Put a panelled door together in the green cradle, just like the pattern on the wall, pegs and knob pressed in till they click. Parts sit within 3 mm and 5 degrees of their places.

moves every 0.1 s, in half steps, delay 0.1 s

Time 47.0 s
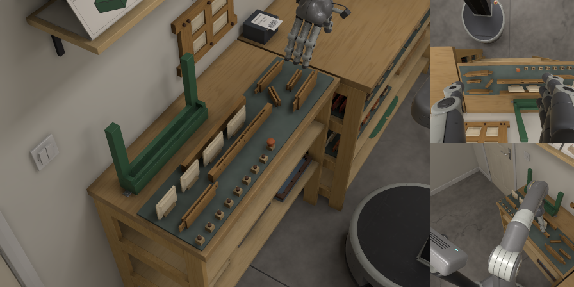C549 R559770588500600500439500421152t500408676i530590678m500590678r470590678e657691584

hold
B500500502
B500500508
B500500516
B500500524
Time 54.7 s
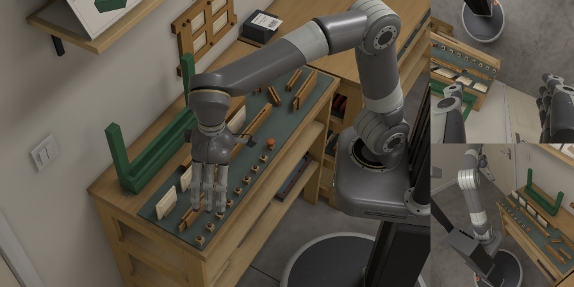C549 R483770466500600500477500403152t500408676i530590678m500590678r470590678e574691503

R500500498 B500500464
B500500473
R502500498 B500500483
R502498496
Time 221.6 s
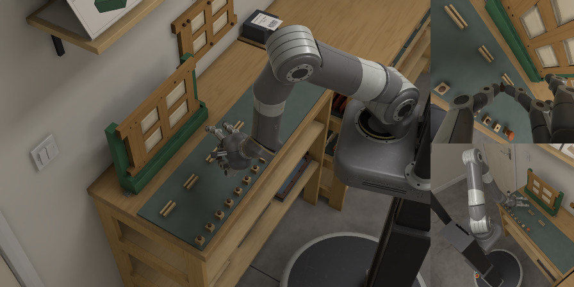C549 R483844536453573549495442581007t500484675i530594676m500514678r470605672e527699479

R441524481501514536500
R441526485501512536500
R441526489501512534500
R439524491499510534500
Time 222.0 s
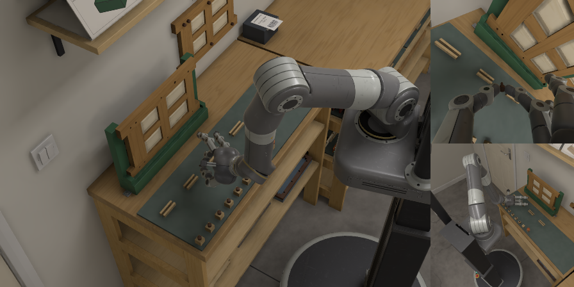C549 R470849533441558556520443580007t500484675i530594676m500514678r470605672e521715471

R438522495497508536500
R438522501497508536500
R437522505497508536500
R439520509497508536500
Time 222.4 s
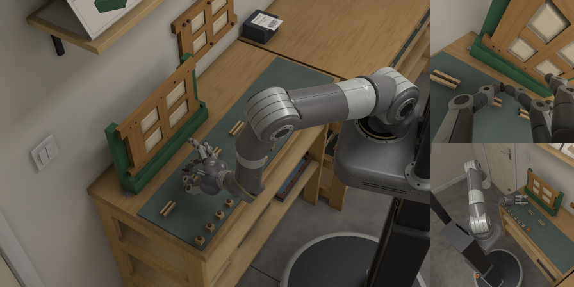C549 R455853532432543560540453579007t500484675i530594676m500514678r470605672e516731467

R439518513497506538500
R438514519497504538500
R440512523495502536500
R446510526496500530500
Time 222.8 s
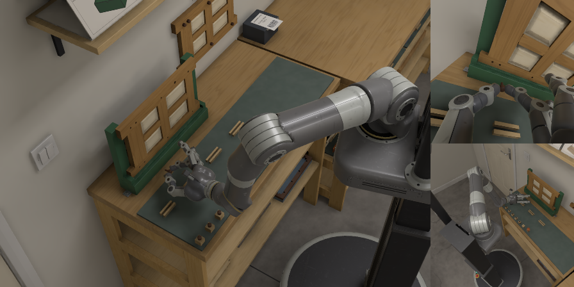C549 R442857535426525562555469578007t500484675i530594676m500514678r470605672e513748466

R452506528498500524500
R460502525499500518500
R470502520499500510500
R481500513500500504500
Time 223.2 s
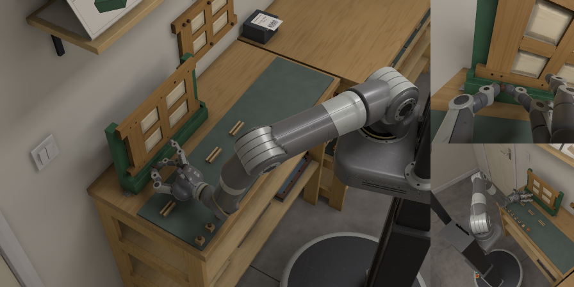C549 R432858540423514562560480578007t500484675i530594676m500514678r470605672e511758469

R489498507
hold
R500500502
hold
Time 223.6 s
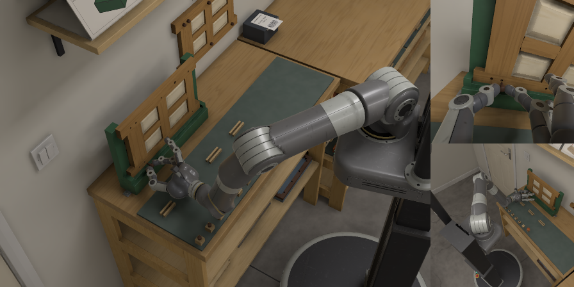C549 R430858542423513562560481578007t500484675i530594676m500514678r470605672e511758470

hold
R498500502
R496500504
R494498506
R491498507
